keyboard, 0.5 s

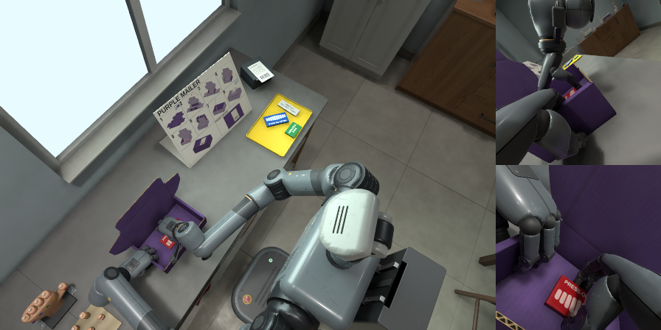R -218 1212 284, 1 100 0, -83 1 56, 54, tips 17 9 124, 26 78 124, 6 79 124, -16 80 122. L -279 1215 184, 14 97 19, -55 24 -80, 3, tips 17 -40 121, 25 -60 124, 6 -60 125, -14 -61 121. Camera 1232, 6 90 44, 100 -6 0

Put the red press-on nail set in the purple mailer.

R> z32 thumb 0 -12 0 index 3 24 -1 middle 0 17 1 ring -1 15 -1 L> x3
